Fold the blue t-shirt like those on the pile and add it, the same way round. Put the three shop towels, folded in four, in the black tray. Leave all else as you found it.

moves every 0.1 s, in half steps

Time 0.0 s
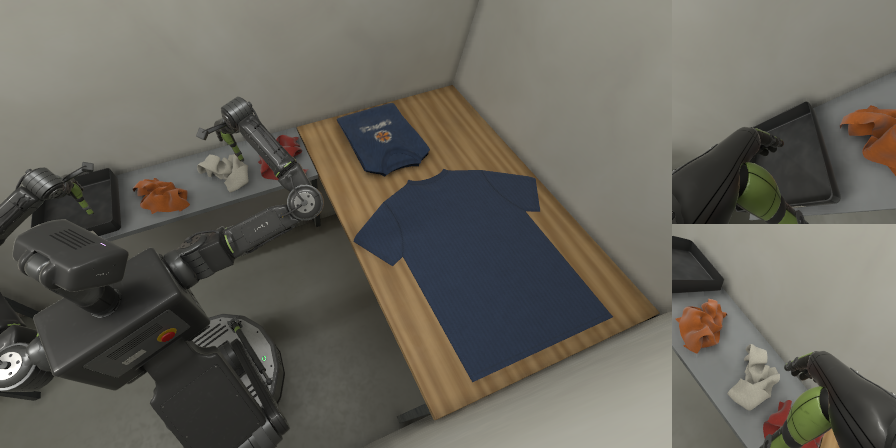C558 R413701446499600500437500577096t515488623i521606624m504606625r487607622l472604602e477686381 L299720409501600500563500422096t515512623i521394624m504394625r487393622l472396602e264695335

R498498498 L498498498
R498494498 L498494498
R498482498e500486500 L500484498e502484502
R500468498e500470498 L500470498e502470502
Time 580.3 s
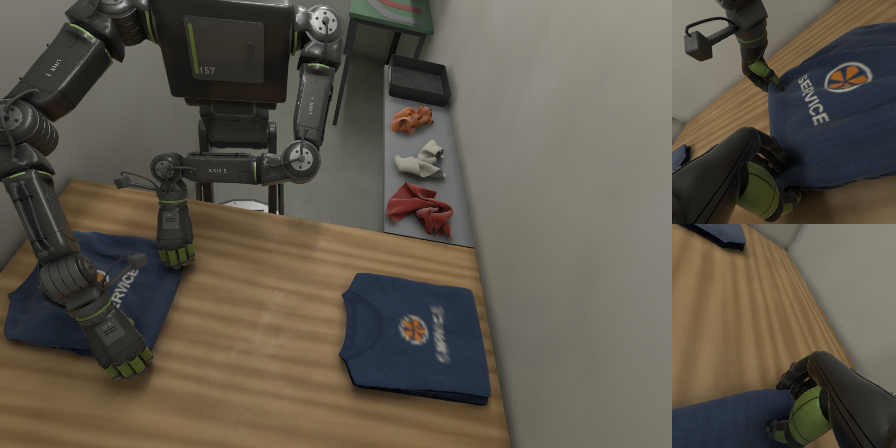C552 R432703308500600500570500428036t515516625i521566626m504568625r488569622l473574610e375628384 L432702369500600499485501599033t515477624i521429626m504430626r487432622l472431609e505647406

Ri500494500m500495500r500495500l500496500 Li500506500m500506500r500506500l500505500
Rm500495500r500495500l500495500 Lt500496500i500506499m500506499r500506500l500505500
Ri500495500m500495500r500495500l500495500 Lt500496500i500507499m500506499r500506500l500505500
Ri500494500m500495500r500495500l500494500 Lt500496500i500506500m500506500r500506500l500505500
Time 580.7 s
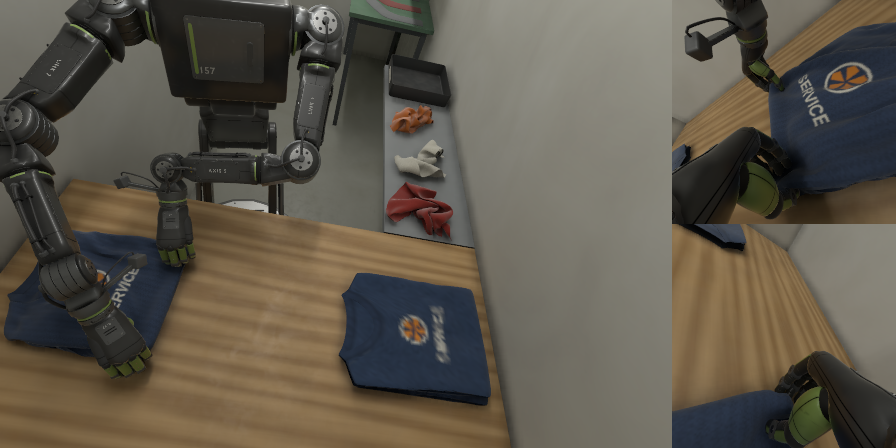C552 R432703308500600500570500428030t515515625i521560626m504562625r488562622l472568610e375628384 L432702369500600499485501599023t515473624i521435625m504436625r487440622l472437609e505647406

R500506504i500494500m500495500r500495500l500494500 Lt500496500m500505500r500506500l500505500
Ri500494500m500495500r500495500l500494500 L502506506t499495500i500506500m500506500r500506500l501505500
Ri499493499m500495500r500495500l500494500 Lt499495500i500507499m500507499r500506500l501505500
Ri499493499m500495500r500495500l500494500 L501504506t500494500i500508499m500507499r500506499l500505500
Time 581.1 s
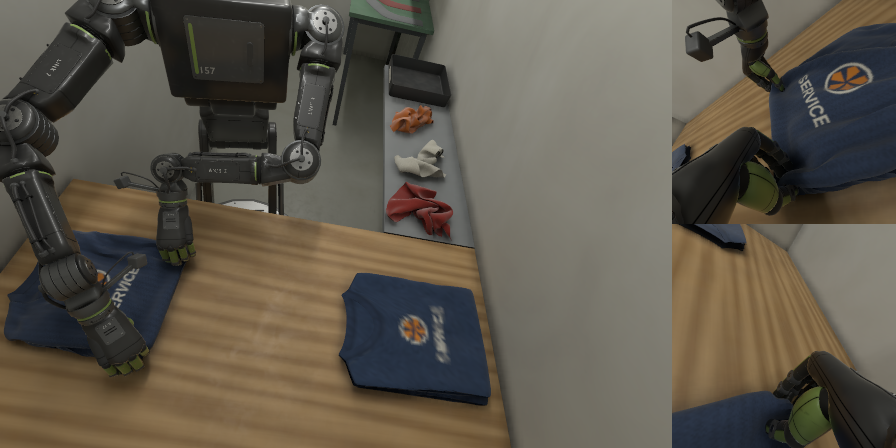C552 R432703308500600500570500428024t515515625i522553626m504556626r488556622l472560610e375628384 L432702369500600499485501599015t515470625i521439626m504441626r487447622l472444609e505647406

Ri500494498m500494499r500495500l500494500 Lt500493500i500502499m500502499r501505499l500505500
Rm500494500r500495500l500494499 Lt500492499l500505500
Rt500509499m500499500r500495500l501494499 Lt500492499
Rt501523496i499495498m500497498 L502506504t500492499r500501500
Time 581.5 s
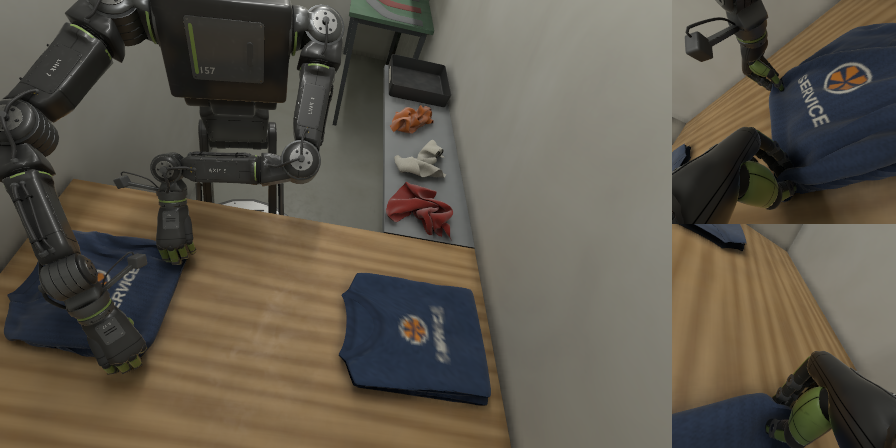C552 R432703308500600500570500428016t515516625i521545624m504549626r487549622l472551609e375628384 L432702369500600499485501599009t515465625i521440626m504442626r488453621l472451609e505647406

Rt503535491i498489495m501494496 Lt500494499
R501506502t504541486i498485492m501491495 L502504504t501485495i499508498m501506498r500496500l500495500
Rt504538486m501491496 Lt503472488i499515495m501510496
Lt505464481i499520492m501512495l500497500
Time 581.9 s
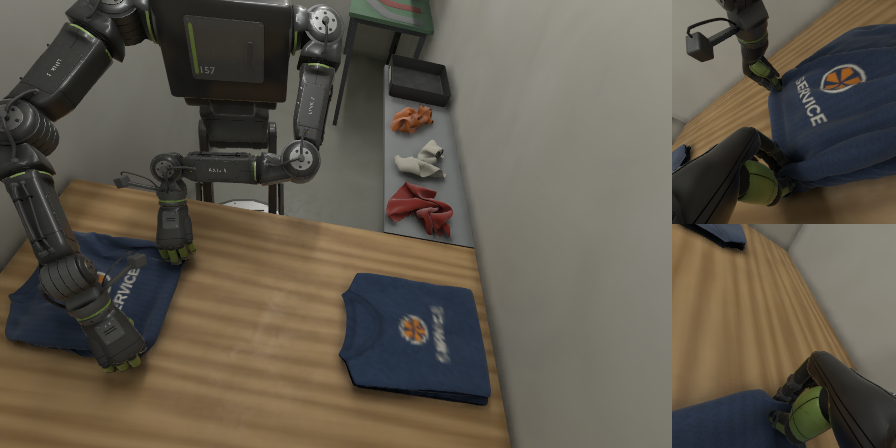C552 R432703309500600500570500428004t516526624i521545624m504546624r487547622l473549609e375628384 L432702369500600499485501599003t515459624i521442626m504442626r488450621l472447609e505647406

Rt504537485m501491496
Rt504538485i498483491 Lt504468483
hold
hold
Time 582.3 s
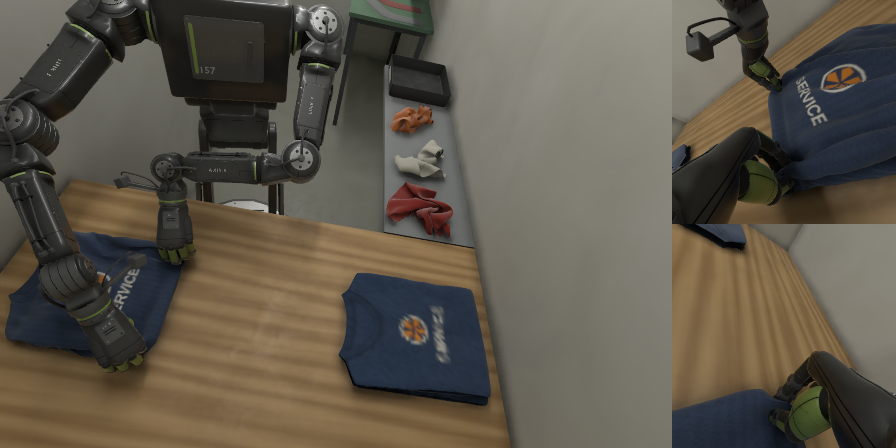C552 R432703309500600500570500428004t516528624i521546624m507547625r487547622l473549609e375628384 L432702369500600499485501599000t516458624i523442625m505442626r488449621l472447609e505647406

hold
hold
hold
hold
hold
L502504504
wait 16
R503496503 L503496503
R506488504 L505488502
R510480504t503537484 L508480503m500512495
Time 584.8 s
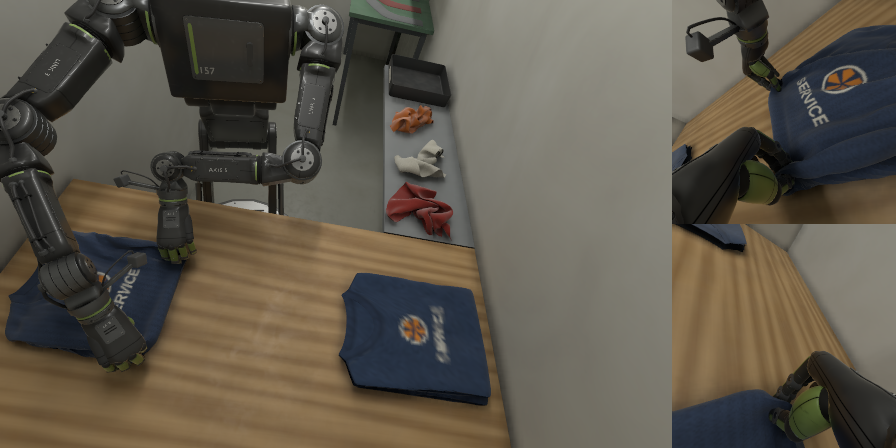C552 R432702309500600501570500428003t516528624i521546624m507547625r487547622l473549609e375628384 L433701369500600500485500599000t516457624i524442625m505442626r488449621l472447609e505647406

R512470503 L510474504
R513464505 L514468503
R516464506 L518468501r500501500
R519468505 L519470503501498502500
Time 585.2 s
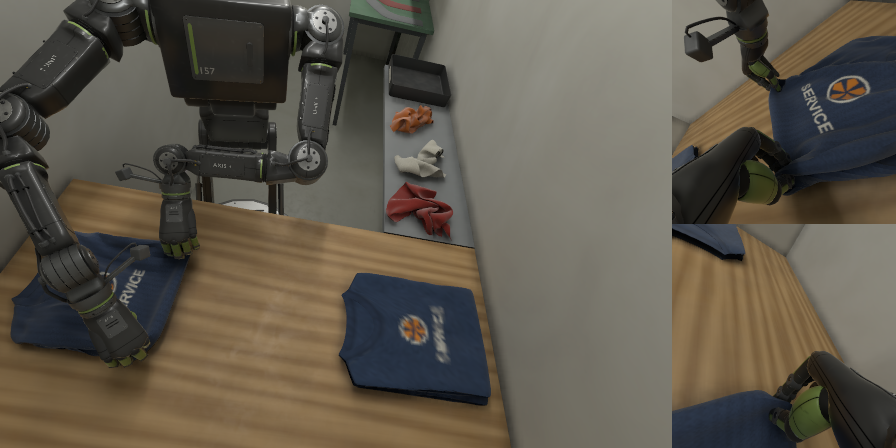C552 R435695309500600500570500428003t516528624i521546624m507547625r487547622l473549609e373624383 L436695369500600500485500599000t516457624i524442625m504443626r488449622l472447609e508645404

R522472501 L520474502
R522478501 L522480500
R522482501 L523484499
R524482501 L526486500
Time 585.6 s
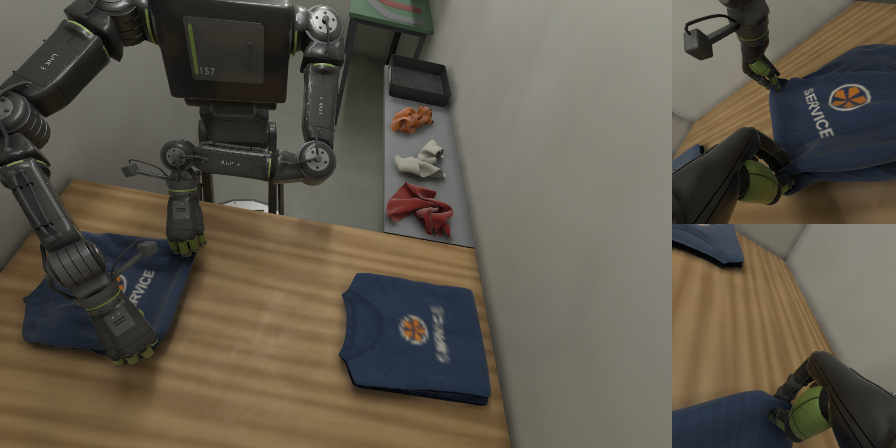C552 R440691309500600500570500428003t516528624i521546624m507547625r487547622l473549609e375622382 L440691368499600500484500599000t516457624i524442625m504443626r488450621l472447609e513644404

R529484501 L529486501
R530486500498502501500 L531486502e528488495
R533488501 L532488499
R535488500500500500500 L534490499
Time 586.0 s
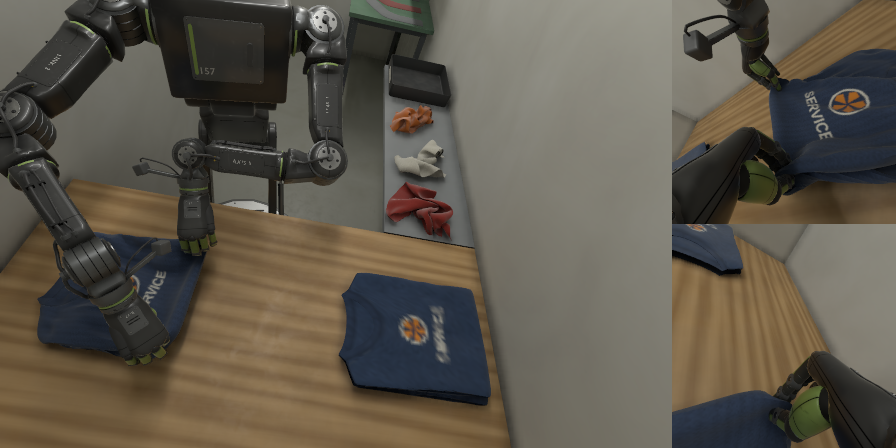C552 R446689309500600500569500428003t516528624i521546624m507547625r487547622l473549609e379621380 L447689368500600500484500599000t516457624i524442625m504443626r488450621l472447609e519643403

R537490500 L537492500
R535492500 L537492500
R532494499e529494492 L532494499
R528494499 L526496500
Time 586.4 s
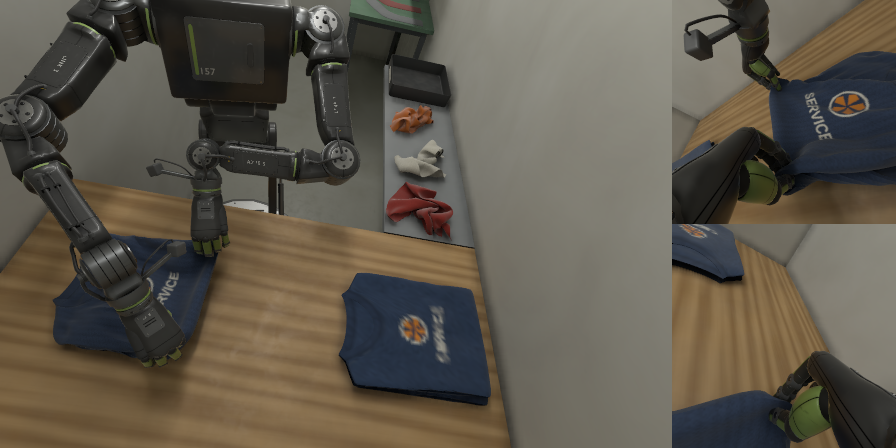C552 R453688308500600500569500428003t516528624i521546624m507547625r487547622l473549609e384621379 L454688367499600500484500599000t516457624i524442625m504443626r488450621l472447609e526642404

R522496500 L522498500
R512496502
L503498503
hold
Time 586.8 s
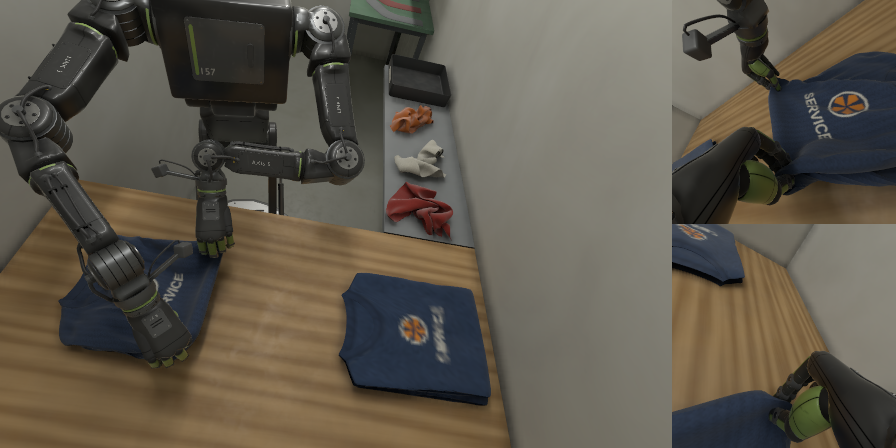C552 R455688308500600500569500428003t516528624i521546624m507547625r487547622l473549609e387620378 L456688367499600500484500599000t516457624i524442625m504443626r488450621l472447609e528642405

hold
hold
hold
R510498502 L512498502
R519498503 L520498502
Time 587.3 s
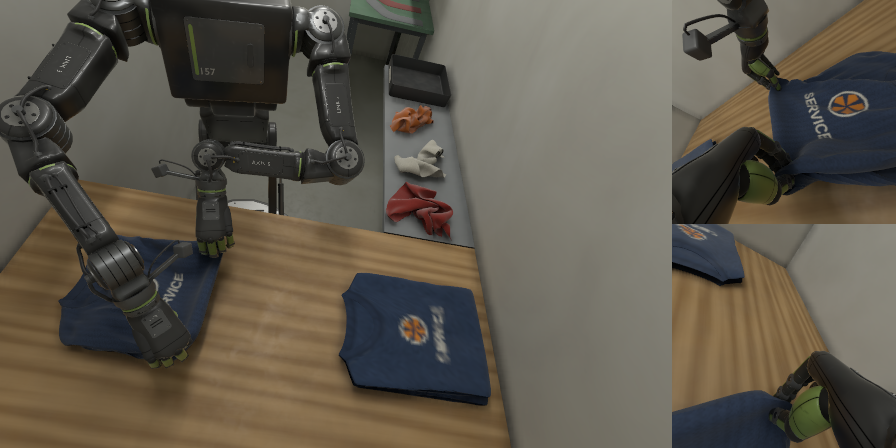C552 R456688308500600500569500428003t516528624i521546624m507547625r487547622l473549609e387620378 L457688367500600500484500599000t516457624i524442625m504443626r488450621l472447609e529642405

R529496503497500499500 L530498500
R538494501 L537496500
R542496502 L543496499500498500500e538488508
R546496502499500498500 L546496500
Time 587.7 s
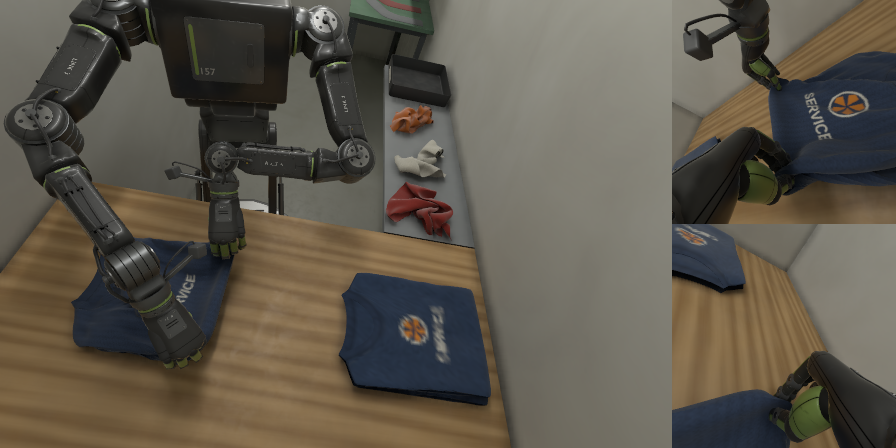C552 R463688308501600499569499428003t516528624i521546624m507547625r487547622l473549609e393621377 L464688367500600500483500599000t516457624i524442625m504443626r488450621l472447609e536641406

R548496501497500497500 L548496499502498499500
R548496501 L548496499
R546496502497500499500 L548496499500498500500
R546496502 L548496499
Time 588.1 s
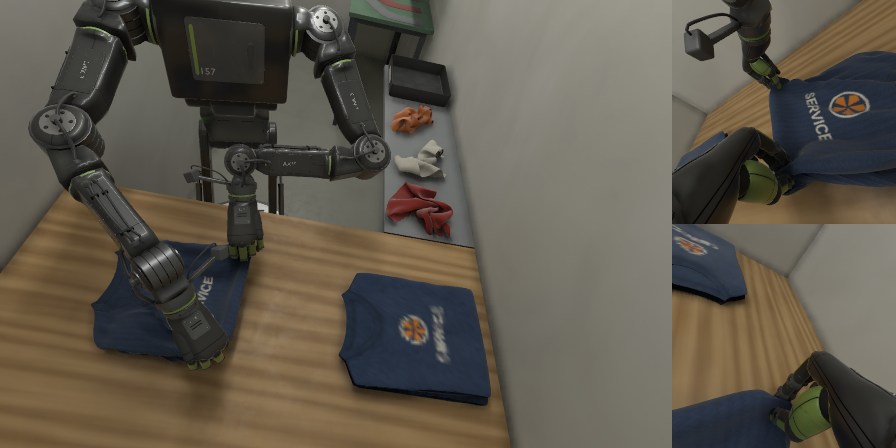C552 R474687307502600497569496428003t516528624i521546624m507547625r487547622l473549609e402622377 L474687366500600501482499598000t516457624i524442625m504443626r488450621l472447609e545639410

R546496502497500499500 L546496500500498500500
R546496502497500497500 L546496500500498500500
R544496501 L546496500e538482517
R544496501 L545496498499498498500
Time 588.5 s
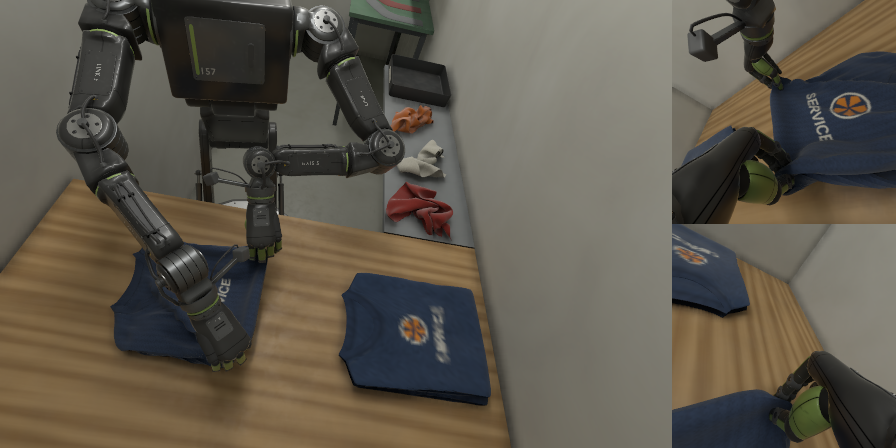C552 R484687307504600496569495428003t516528624i521546624m507547625r487547622l473549609e412623378 L484687366500600501481499598000t516457624i524442625m504443626r488450621l472447609e553637414

R542494502497500499500 L542496497
R536496502 L537498500500498500500
R527496502 L530496500
R520496502499500498500 L522496501
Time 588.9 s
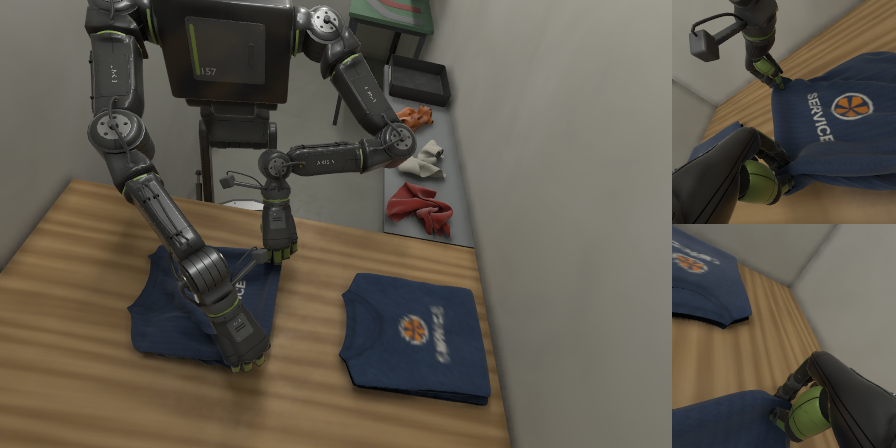C552 R492687306504600495569494428003t516528624i521546624m507547625r487547622l473549609e423623380 L493687365500600500480500598000t516457624i524442625m504443626r488450621l472447609e559635418

R510496502
L501498502
hold
hold
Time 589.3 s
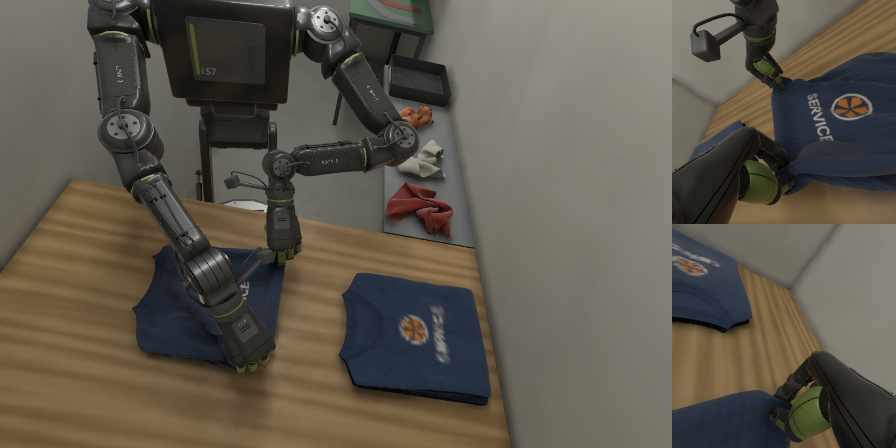C552 R494687306505600495569493428003t516528624i521546624m507547625r487547622l473549609e425623381 L494687365500600500480500598000t516457624i524442625m504443626r488450621l472447609e560634419

hold
hold
R494496507 L496498502
hold
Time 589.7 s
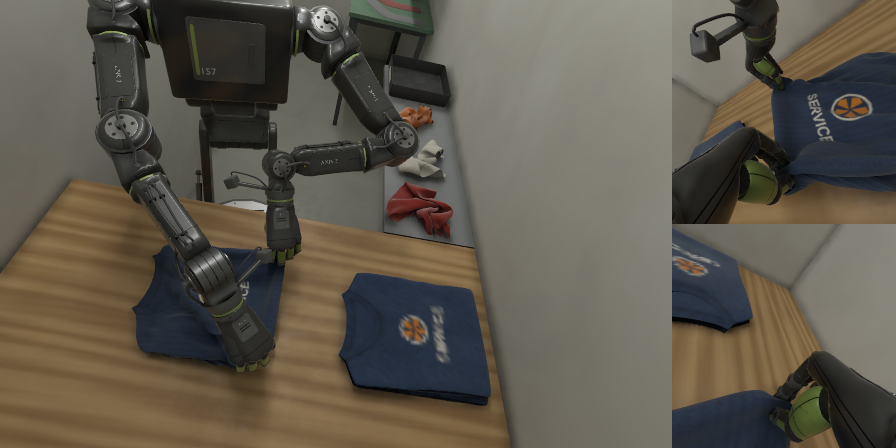C552 R493687307505600495569493428003t516528624i521547624m507547625r487547622l473549609e424623381 L494687365500600500480500598000t516457624i524442625m504443626r488450621l472447609e560634419

hold
hold
R495496504 L496498502
R491496504 L494496502 B501501501
R484496504500502500500 L490496502 B502501503
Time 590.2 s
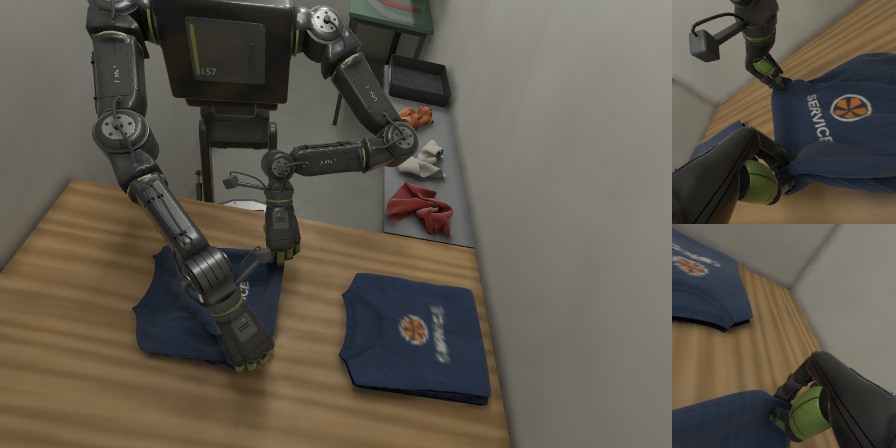C552 R493687307505600495569493428003t516528624i521547624m507547625r487547622l473549609e423623380 L494687365500600500480500598000t516457624i524442625m504443626r488450621l472447609e560635419

R478496505 L484498504500502500500 B503502506
R473496507500504500500e460490489 L478498505500504500500 B504503508
R465496509500504500500 L473498507500504500500 B506505510
R458496509500506500500 L468498507500504500500 B507506512
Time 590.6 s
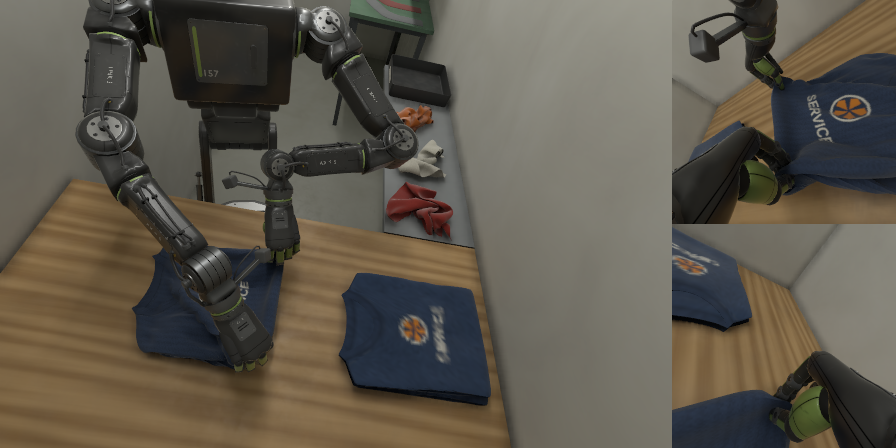C552 R493686307505600495569493428003t516528624i521547624m507547625r487547622l473549609e418621376 L493686365500600500480500598000t516457624i524442625m504443626r488450621l472447609e560636418

R452496510500506500500 L465498509500506500500 B508506514
R447496509500506500500 L461498510500508500500 B509507515
R440498512500506500500 L455498511500508500500e472502479 B510508517
R436498514500508500500 L453498511500506500500e468502477 B511508518
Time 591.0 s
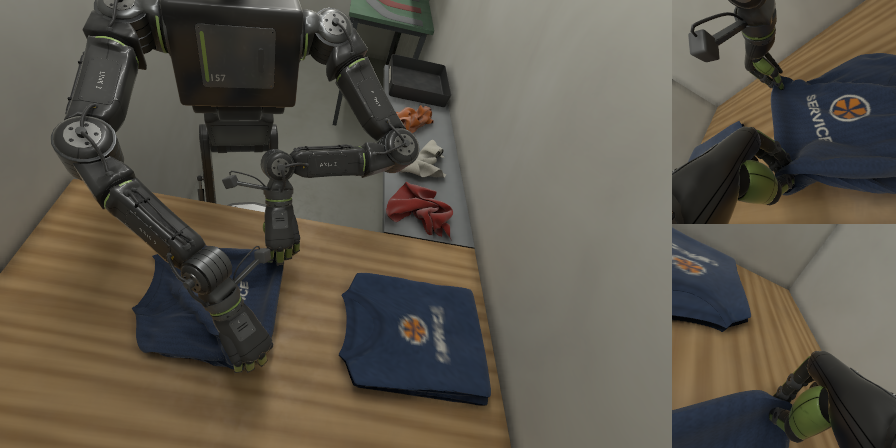C552 R492686307505600494569493428003t516528624i521547624m507547625r487547622l473549609e412620368 L493686365500600500480500598000t516457624i524442625m504443626r488450621l472447609e561637416

R434498513500508500500 L451498512500508500500 B512509520
R429498513502508499500 L446500512500508500500 B512510521
R427498513502508499500e432490503 L445498513500508500500 B512510521
R426496516500510500500 L445498515500508500500 B513510521
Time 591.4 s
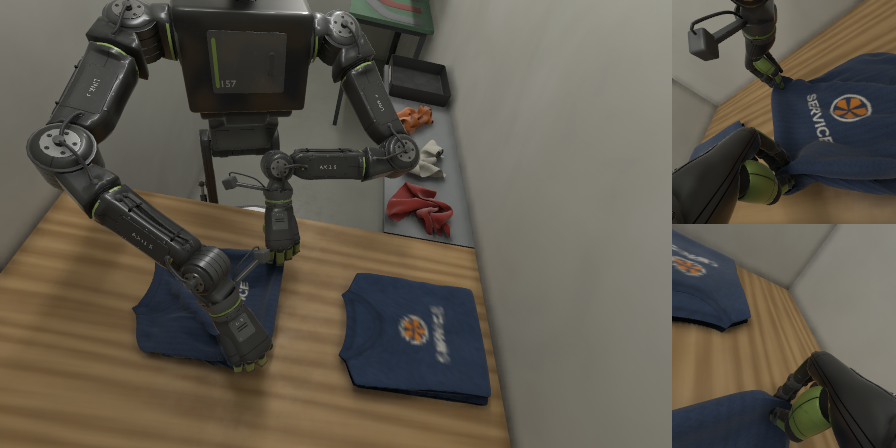C552 R493687307505600495569493428003t516528624i521547624m507547625r487547622l473549609e408618361 L494687365500600500480500598000t516457624i524442625m504443626r488450621l472447609e562639413

R425496517500510500500 L443498515500510500500 B513510522
R426498514501508502500 L443498513500510500500 B513510523
R426498514501508502500 L445498513500508500500 B513510523
R428498515500508500500 L447498514500508500500e463502479 B513510522
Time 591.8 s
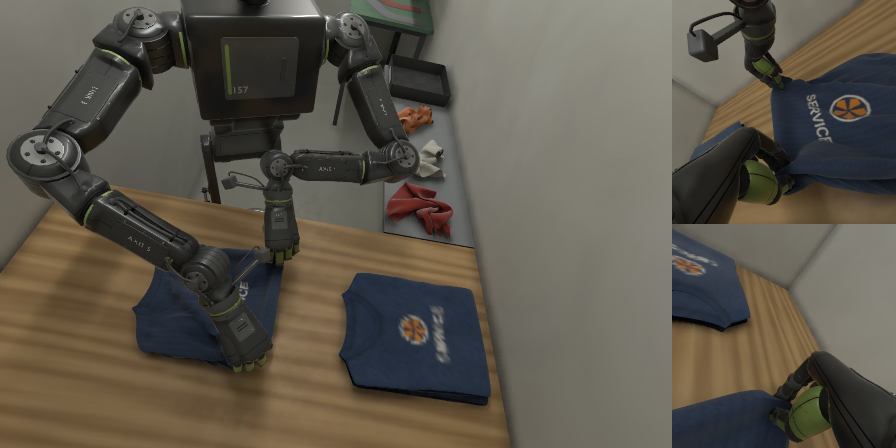C552 R492686306505600494569493428003t516528624i521547624m507547625r488547622l473549609e405617355 L493686364501600501480500598000t516457624i524442625m504443626r488450621l472447609e562641411

R430498515500508500500 L449498513500508500500 B513510521
R434498513501508502500 L449498513498508501500 B512509520
R437498511501508502500e452490514 L453498511498508501500 B511509519
R442496512500508500500 L455498512500508500500 B510508518
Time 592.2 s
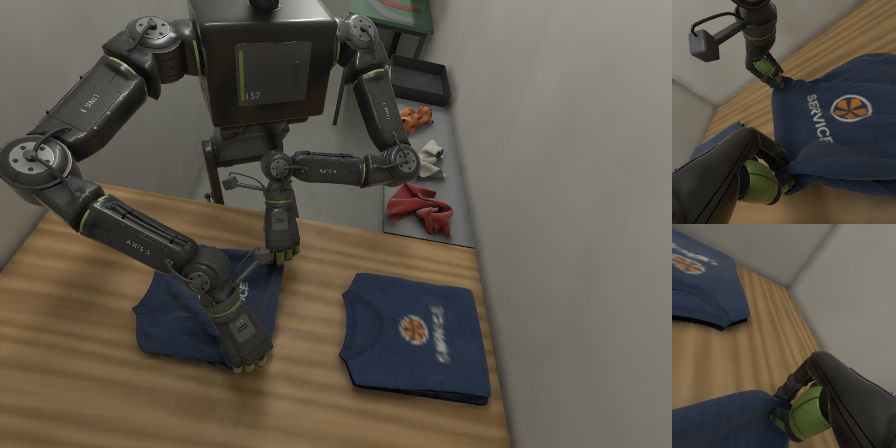C552 R492687306505600495569493428003t516528624i521547624m507547625r488547622l473549609e404616351 L494687364501600500480500598000t516457624i524442625m504443626r488450621l472447609e563643409

R446496512500506500500 L460498513500508500500 B510507516
R451498512500506500500 L463498511500506500500 B509507515
R458498509500506500500 L469498509500504500500 B508506513
R466498508 L475498508501504502500 B506505511
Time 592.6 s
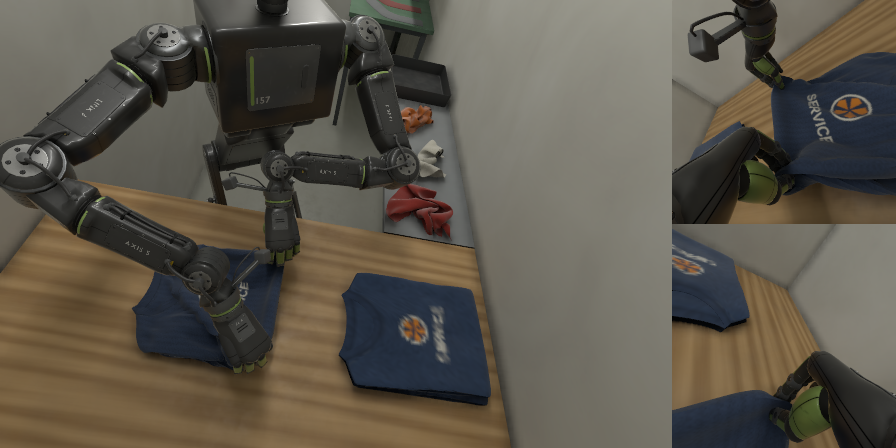C552 R493686306505600494569492428003t516528624i521547624m507547625r488547622l473549609e404615349 L494687364501600500480500598000t516457624i524442625m504443626r488450621l472447609e563644408

R473498507500502500500 L479498507501504502500e485496491 B505504509
R477498508500502500500 L483498505 B504503507
R485496506500502500500 L489496505500502500500 B503502505
hold
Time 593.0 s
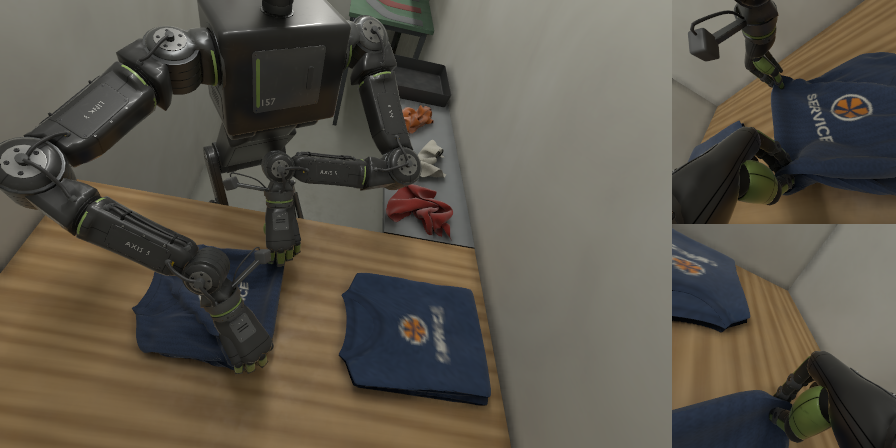C552 R493686306505600495569492428003t516528624i521547624m507547625r488547622l473549609e404615348 L494687364500600501480499598000t516457624i524442625m504443626r488450621l472447609e564644407

R499498503
hold
hold
L501498502
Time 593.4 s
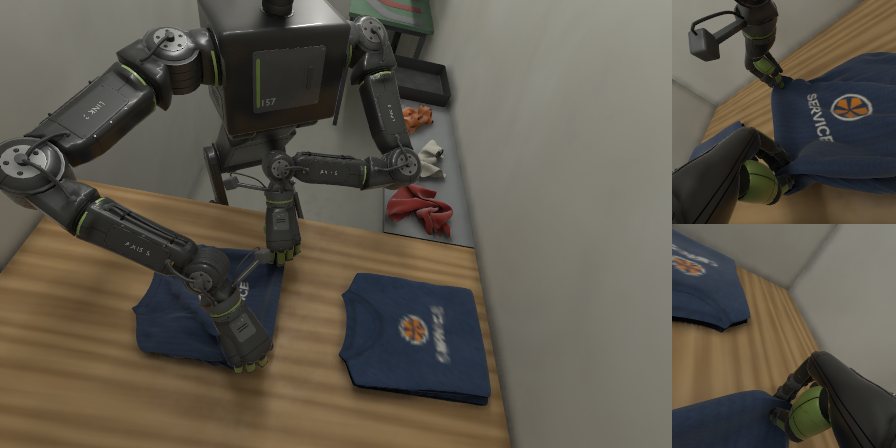C552 R493687306505600495569493428003t516528624i521547624m507547625r488547622l473549609e404615348 L494687364500600501480499598000t516457624i524442625m504443626r488450621l472447609e564644407

hold
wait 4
R510496502 L510498502
R518496501 L518498501
R528498499 L528496499500498500500
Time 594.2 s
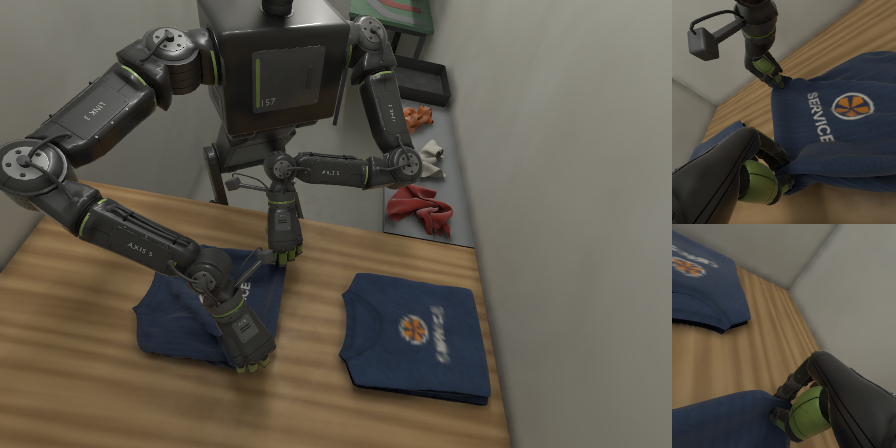C552 R494686306505600495569492428003t516528624i521547624m507547625r487547622l473549609e405615347 L496687364500600501480499598000t516457624i524442625m504443626r488450621l472447609e566643408

R534498499 L534496499
R539496499 L540496498500498500500
R542496497 L543496499500498500500
R544496496 L543496499498498501500
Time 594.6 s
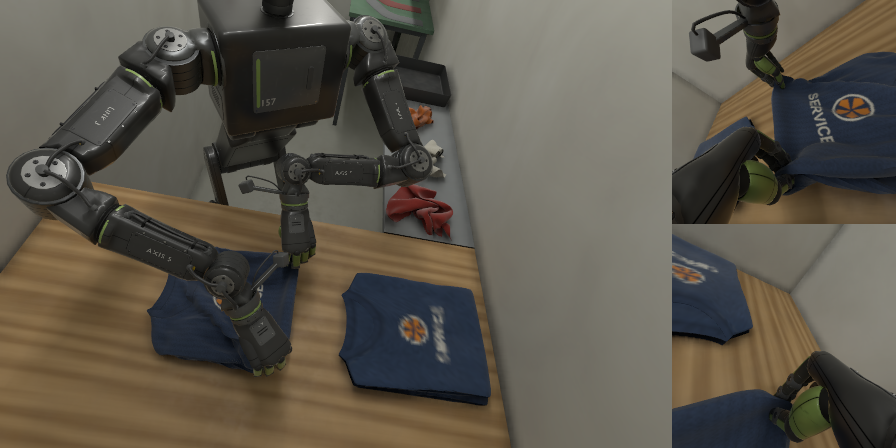C552 R502686305505600495569493428003t516528624i521547624m507547625r487547622l473549609e412617345 L504686363500600501479499598000t516457624i524442625m504443626r488450621l472447609e572642411

R545496498497500499500 L545498498500496500500
R543496499 L545498498
R542496497 L542496497500498500500e535486516
R544494496 L545496498e533484516
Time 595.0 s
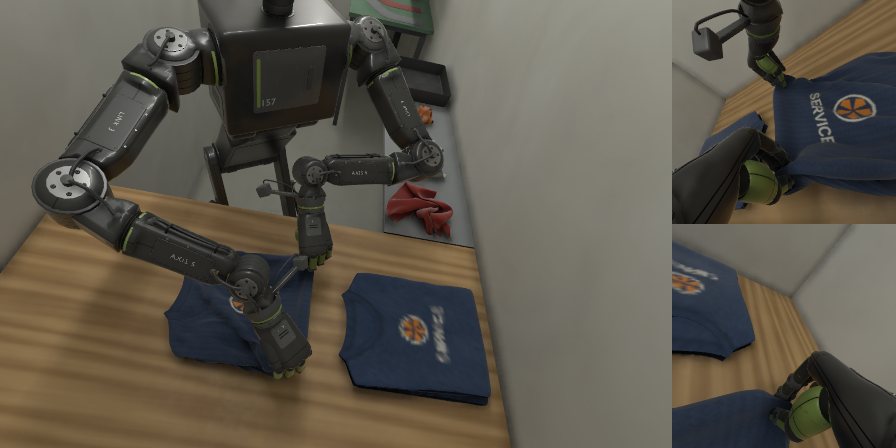C552 R512686304506600494569492428003t516528624i521547624m507547625r488547622l473549609e420618343 L513686362500600501477499597000t516457624i524442625m504443626r488450621l472447609e579641415

R544494496 L545498498500498500500e533488521
R545496498 L545498498498496501500e531490522
R545496498 L543496499
R543496499499500498500 L545496498500498500500
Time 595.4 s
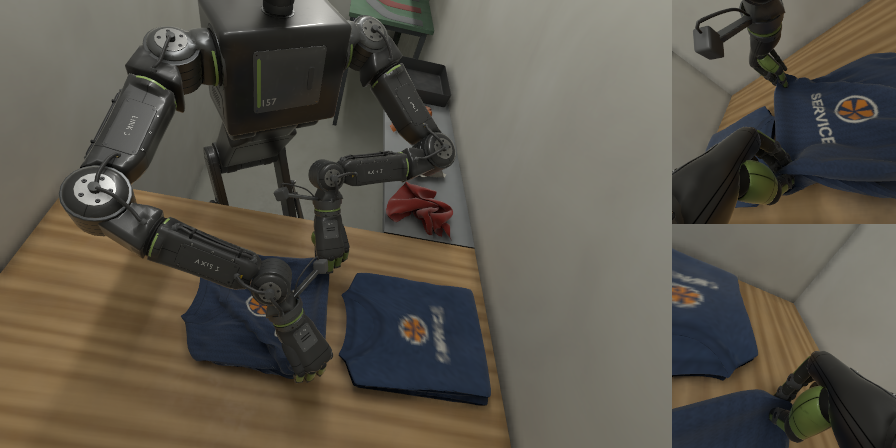C552 R522686303506600494569492428003t516528624i521547624m507547625r488547622l473549609e429619341 L523686361500600500475500597000t516457624i524442625m504443626r488450622l472447609e586638419

R542496497 L544496496500498500500
R544498496e547498498 L545498498500496500500
R545496498 L543496499
R545494498 L544496496500498500500
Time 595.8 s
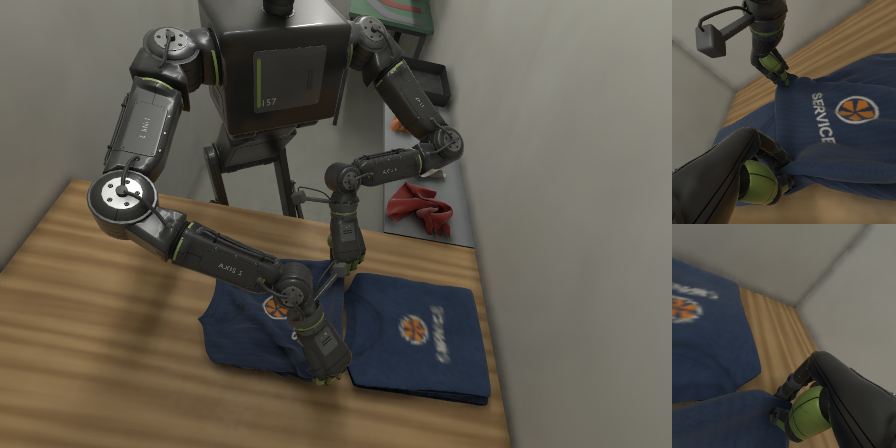C552 R531686302506600494569491428003t516528624i521547624m507547625r487547622l473549609e439619341 L532686360500600500473500596000t516457624i524442625m504443626r488449622l472447609e592636425

R542496497497502499500 L544496496500498500500
R542496497 L545498498
R542496497 L543498499500498500500
R542496497 L542496497500496500500
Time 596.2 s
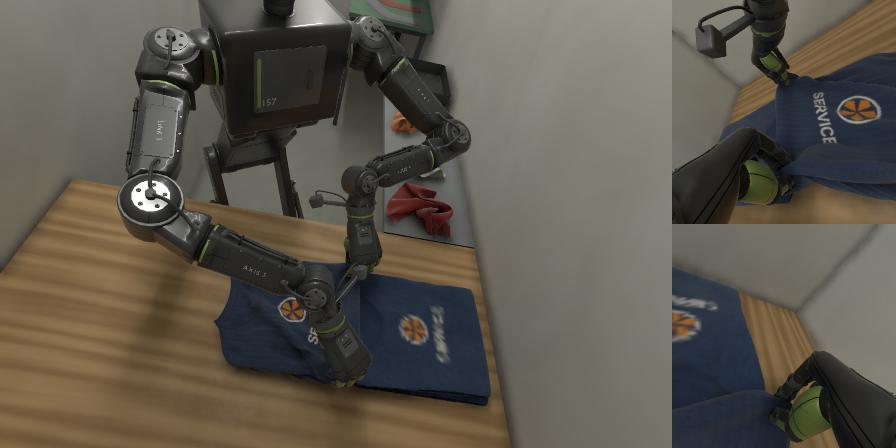C552 R541686301506600493569490428003t516528624i521547624m507547626r487547622l473549609e448620341 L542686359500600500472500596000t516457624i524442625m504443626r488449622l472447609e597634430

R542496497 L542496497
R542496497 L542498497500498500500
R542496497 L543498499498498501500e519482520
R542496497 L545496498498496501500e517484519
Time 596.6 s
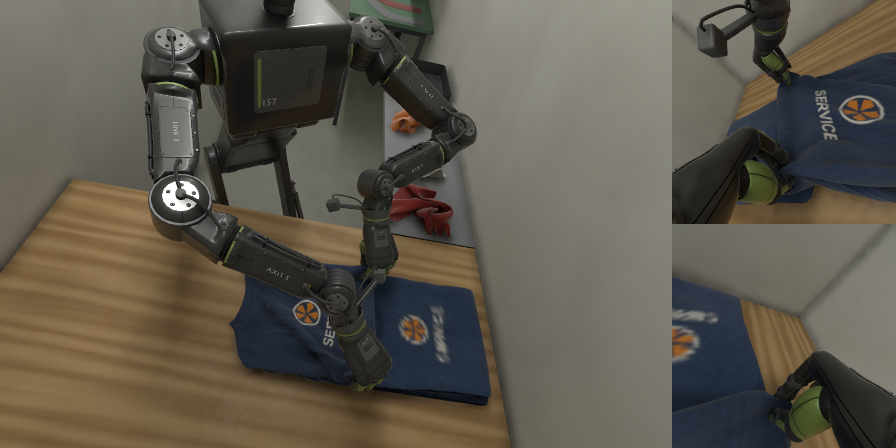C552 R549685300506600493569490428003t516528624i521547624m507547626r487547622l473549609e458621344 L550685358500600500471500596000t516457624i524442625m504443626r488449622l472447609e601632435

R542496497499500498500 L542496497
R540496498 L538496497
R534498499 L536496498499498498500
R526496500 L528496499
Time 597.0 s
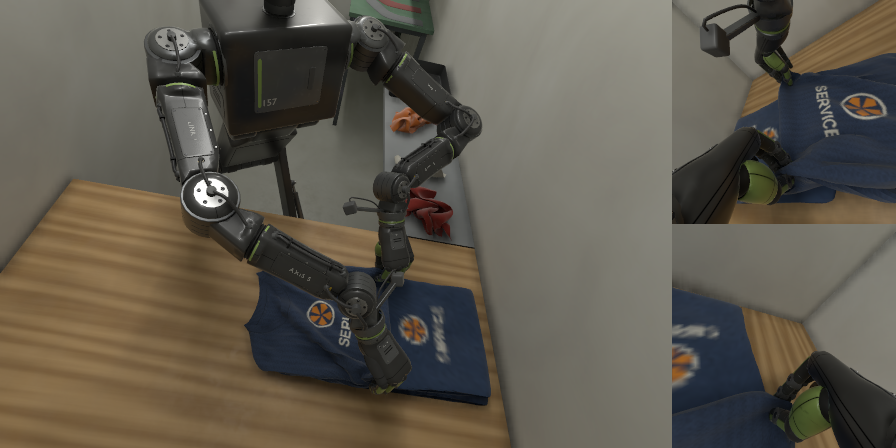C552 R558685299507599493569490428003t516528624i521547624m507547626r488547622l473549609e469622347 L559685357500600500469500595000t516457624i524442625m504443626r488449622l472447609e604630439

R518496501 L519498498
R509496501 L509498501
hold
hold
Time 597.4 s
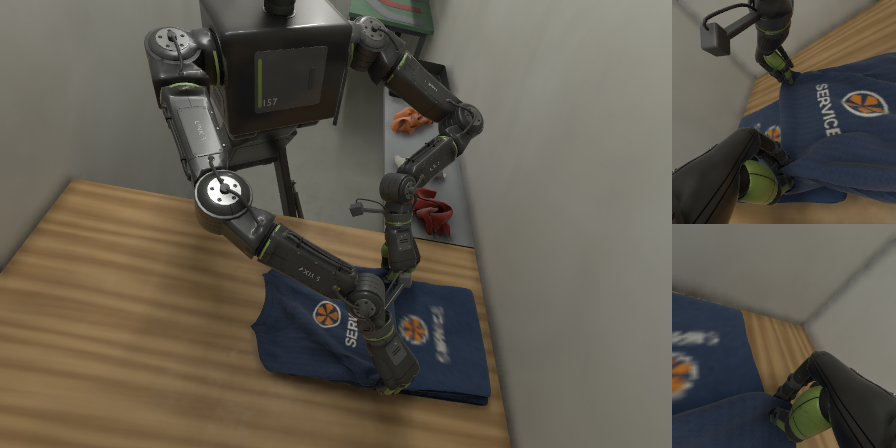C552 R562685299507599492569490428003t516528624i521547624m507547626r487547622l473549609e472622349 L563685357500600499468501595000t516457624i524442625m504443626r488450622l472447609e604629440

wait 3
R498498501
hold
R498498501
hold
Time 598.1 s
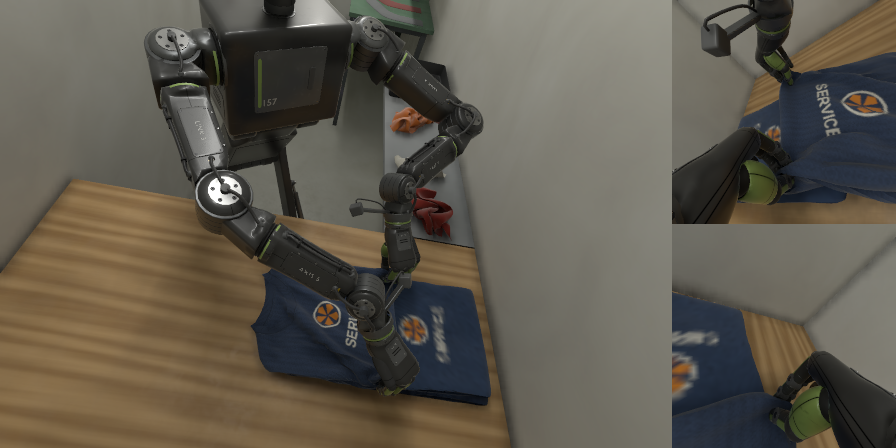C552 R562685299507599492569490428003t516528624i521547624m507547626r488547622l473549609e472622349 L563685357500600499468501595000t516457624i524442625m504443626r488450622l472447609e604629440

hold
hold
R492498501 L494498501 B501500501
R483498501500502500500 L487498501 B503501504
R472498501500504500500e477492486 L480498500500502500500 B505502507
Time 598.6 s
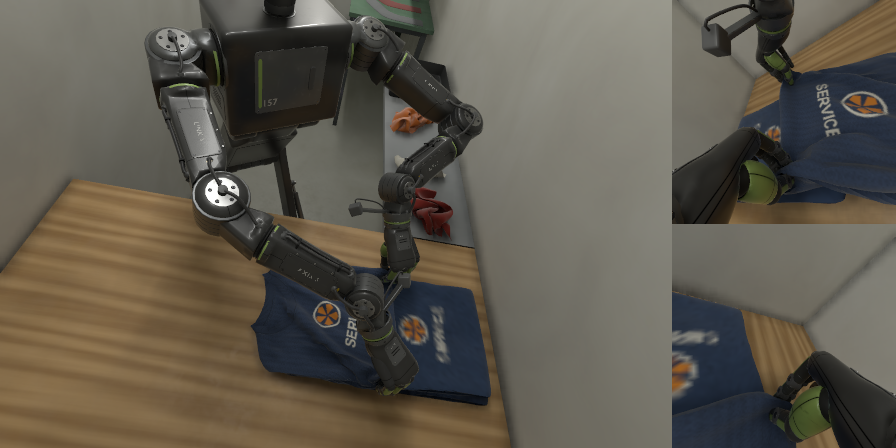C552 R562685299507599492568490428003t516528624i521547624m507547626r487547622l473549609e472622348 L563685357500600499468501595000t516457624i524442625m504443626r488450622l472447609e604629440

R465498500500504500500 L475498498500504500500 B506503510
R458496498500504500500 L469498498500506500500 B508503513
R450496500500506500500 L461496501500506500500 B510503515
R444496500500508500500 L457498501500508500500 B512504517
